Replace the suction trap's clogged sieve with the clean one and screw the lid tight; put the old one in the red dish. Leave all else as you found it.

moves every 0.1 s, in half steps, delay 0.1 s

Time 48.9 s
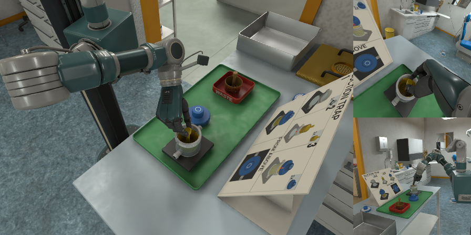C550 R505635351535593488466500406006t515532624i516560626m507545563r490543556l478542551e436566333

R499502503t500502499i500498499
R499502503t500499500i500501500
R499502503t500499500i500502500
Rt500498500i500502500
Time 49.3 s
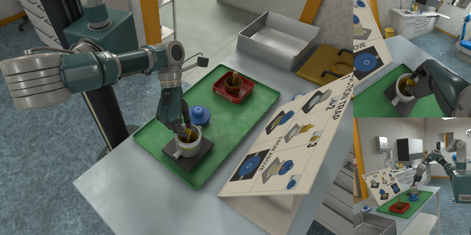C550 R505635351535593487466500406007t515531624i515560626m507545563r490543556l478542551e436567333

Rt500498500i499503500
Rt500495500i499507500m500500502r500499501l500499501
Rt500496500r500499502l500500503
Rt500498500i500504500m500499505r500499505l500499504
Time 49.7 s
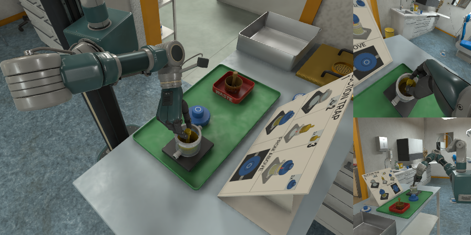C550 R505636351535593487466500406012t515528624i515564626m507545563r490543556l478542551e436567333

Rm499498508r500497505l501497504
Ri500499500m499499505r500498506l501498505
hold
Rm500500502r500500504
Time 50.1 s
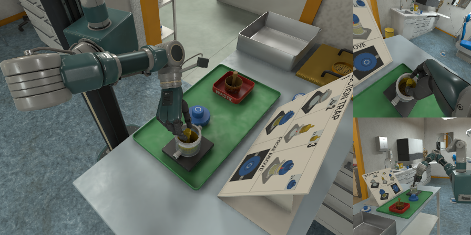C550 R505636351535593487466500406015t515526624i515568626m506543570r490540562l478539556e436567333

Rm500500502l501500502
Rr500500502
R497496504500498500500t500498500i500502499m500500502
R494482505499492503500t500496500i500504499m500500502
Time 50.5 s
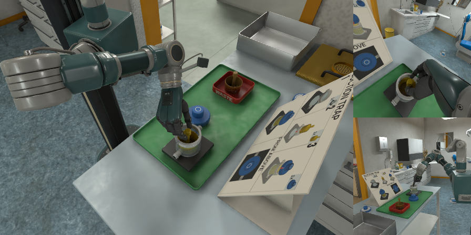C550 R505636351535593487466500406015t515526624i515568626m506543572r490540566l479539560e436567333

R488468508498484505500t500498500i500502500m500500502
R487460515498474510500t500494500i500506500
R492460524497470512500t500490500i500510500m500500501
R502470537497468512500t500489500i500511500
